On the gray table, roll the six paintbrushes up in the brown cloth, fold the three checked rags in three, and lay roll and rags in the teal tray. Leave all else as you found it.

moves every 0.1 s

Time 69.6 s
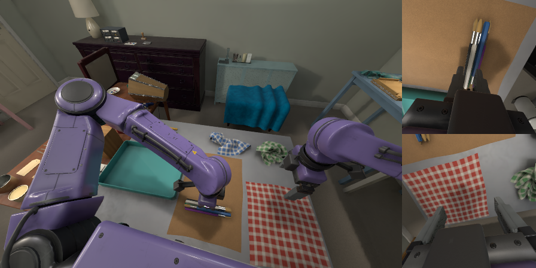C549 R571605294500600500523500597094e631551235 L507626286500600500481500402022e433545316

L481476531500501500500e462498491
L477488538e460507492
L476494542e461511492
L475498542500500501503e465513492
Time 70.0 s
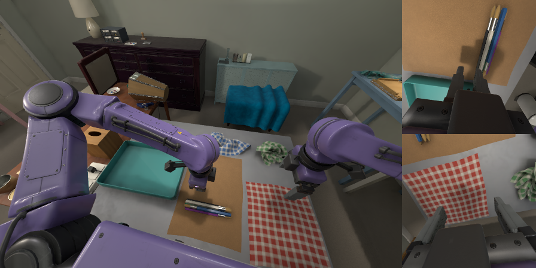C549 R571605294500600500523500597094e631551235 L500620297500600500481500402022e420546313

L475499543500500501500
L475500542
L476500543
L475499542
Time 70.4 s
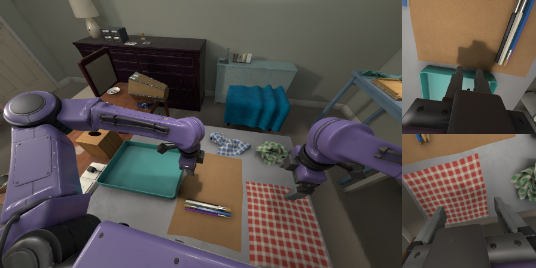C549 R571605294500600500523500597094e631551235 L491620312500600500481500402025e409550309

L475499543
L475499542e482512492
L476499543501501500500e485513494
L476499543
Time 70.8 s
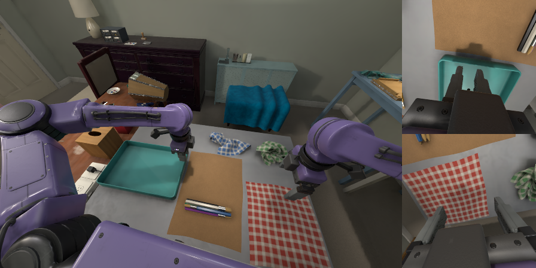C549 R571605294500600500523500597094e631551235 L483619327500600500480500402025e402554306

L475499543
L475499542
L476499542500500500503
L476499542
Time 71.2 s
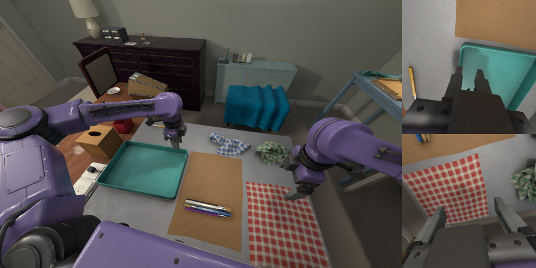C549 R571605294500600500523500597094e631551235 L474619342500600500479500402028e399557305

L475499543
L475499543e502506503
L475499542501501501500e503507504
L476499542
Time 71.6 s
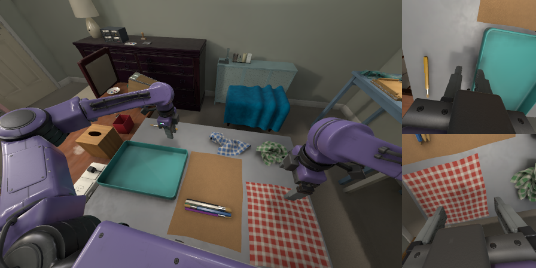C549 R571605294500600500523500597094e631551235 L465619357500600500479500402028e400559306

L476499542
L476498543
L476499542
L476499542
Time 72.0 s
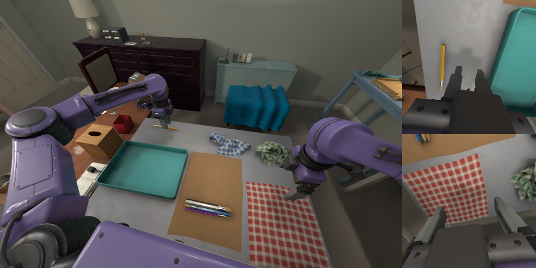C549 R571605294500600500523500597094e631551235 L457618372500600500479500402028e403560308

L476499542500500500503
L476501542e520508513
L477506541501501500500
L482519534
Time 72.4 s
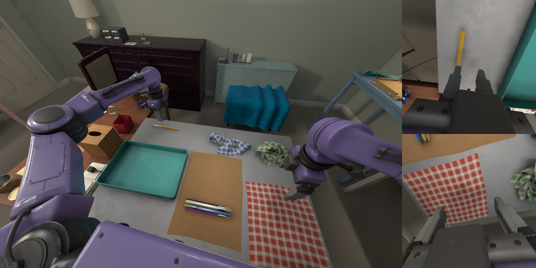C549 R571605294500600500523500597094e631551235 L448619387500600499478499402031e409562313

L486530525
L493535514501500500500
L497534507
L500528502
